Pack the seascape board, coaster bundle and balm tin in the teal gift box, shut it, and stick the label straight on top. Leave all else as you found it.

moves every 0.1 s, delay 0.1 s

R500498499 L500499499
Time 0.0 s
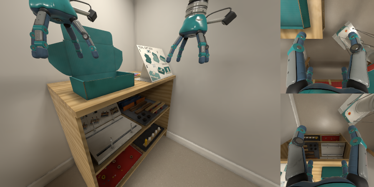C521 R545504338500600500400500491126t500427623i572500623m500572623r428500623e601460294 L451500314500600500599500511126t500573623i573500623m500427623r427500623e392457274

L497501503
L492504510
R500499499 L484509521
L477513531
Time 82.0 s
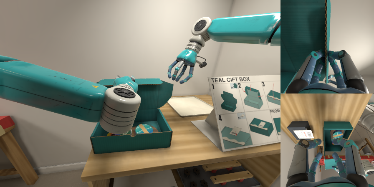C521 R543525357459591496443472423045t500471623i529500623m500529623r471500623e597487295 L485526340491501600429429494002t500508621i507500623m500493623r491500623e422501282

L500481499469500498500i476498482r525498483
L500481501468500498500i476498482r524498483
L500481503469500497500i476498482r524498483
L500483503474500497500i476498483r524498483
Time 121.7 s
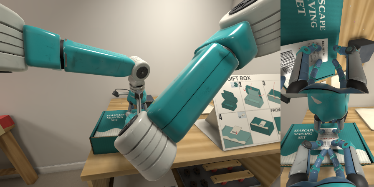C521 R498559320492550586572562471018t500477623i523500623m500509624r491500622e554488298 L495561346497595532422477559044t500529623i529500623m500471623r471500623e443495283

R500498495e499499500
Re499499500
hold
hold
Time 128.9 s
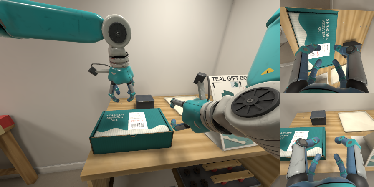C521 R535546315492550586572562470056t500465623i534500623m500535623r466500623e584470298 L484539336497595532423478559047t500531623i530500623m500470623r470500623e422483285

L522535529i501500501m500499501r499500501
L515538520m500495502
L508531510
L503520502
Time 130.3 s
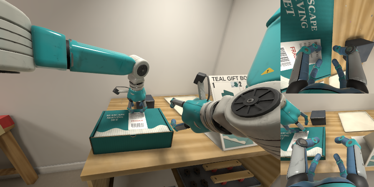C521 R535546315492550586572562470056t500465623i534500623m500535623r466500623e584470299 L494560351497595532423477559043t500528623i529500623m500472623r472500623e447495282

L500503499
L500504499
Li501500500
hold
L501504499
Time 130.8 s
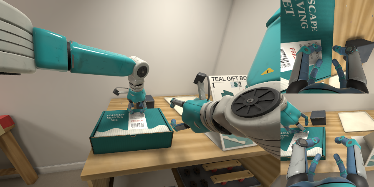C521 R535546315492550586572562470056t500465623i534500623m500535623r466500623e584470299 L494561351497595532423477559043t500528623i528500623m500472623r472500623e447496282

L501503497
L501503494i502500501
L501503491m500498501
L501503488i504500502m500496501
L501503488m500495502
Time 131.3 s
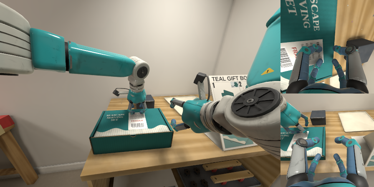C521 R535546315492550586572562470056t500465623i534500623m500535623r466500623e584470298 L495561349497595532423477559041t500528623i526500622m500474622r472500623e446496282

L501503489i506500502
L501504489m500494502
L501504488i507500502
L501504487i508500503m500493502
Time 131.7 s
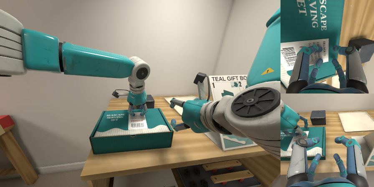C521 R535546315492550586572562470056t500465623i534500623m500535623r466500623e584470299 L495562345497594533423477559040t500528623i525500622m500474622r472500623e442497283

L500504488i509500503m500492502
L500504490m500491502
Li510500503
Li511500503m500491502
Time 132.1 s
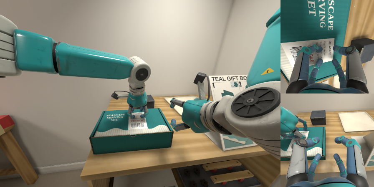C521 R535546315492550586572562470056t500465623i534500623m500535623r466500623e584470299 L495562341497594533423477559042t500528623i526500622m500473622r472500623e439497283

Lm500491503
Li512500503
L499494498t500506500i519500502m500484502r493500500
L498484496i521500502m500482502
L492472494i513500500m500490500
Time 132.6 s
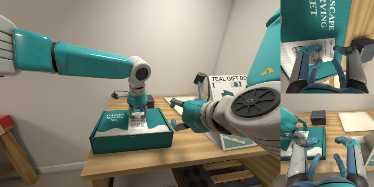C521 R535546315492550586572562470056t500465623i534500623m500535623r466500623e584470299 L495561341497595532423477559043t500529623i527500623m500472623r472500623e439496283

L483457488i498500499m500502499
L472451483i492500498m500507498
L463455479i492500499
L462463478i495500499
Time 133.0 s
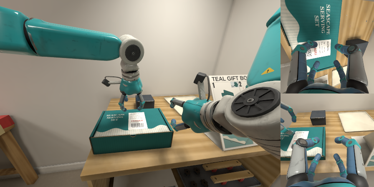C521 R535546315492550586572562470056t500465623i534500623m500535623r466500623e584470299 L488545336497595532423477559059t500534623i540500624m500462624r465500623e427489285

L467473480
L478483486m500501500
L490492493i499500500
hold
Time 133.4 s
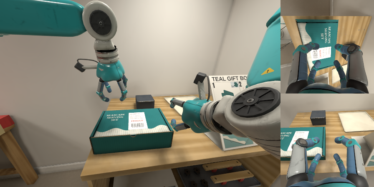C521 R535546315492550586572562470056t500465623i534500623m500535623r466500623e584470299 L475533329497595532423477559056t500534623i535500623m500465623r465500623e411483283

hold
hold
hold
hold
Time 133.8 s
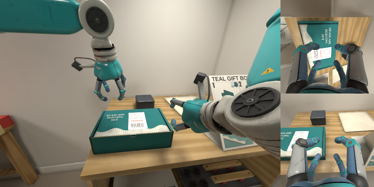C521 R535546315492550586572562470056t500465623i534500623m500535623r466500623e584470298 L474533328497595532423477559056t500534623i535500623m500465623r465500623e410483282

hold
hold
hold
hold
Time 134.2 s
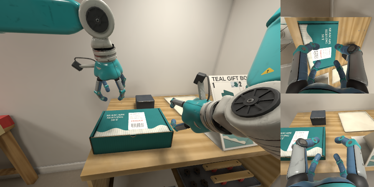C521 R535546315492550586572562470056t500465623i534500623m500535623r466500623e584470298 L474533328497595532423477559056t500534623i535500623m500465623r465500623e410483282

hold
hold
hold
hold
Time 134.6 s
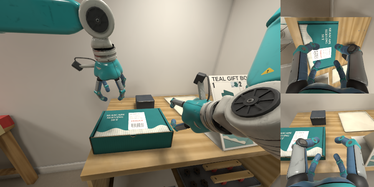C521 R535546315492550586572562470056t500465623i534500623m500535623r466500623e584470299 L474533328497595532423477559056t500534623i535500623m500465623r465500623e410483282

done
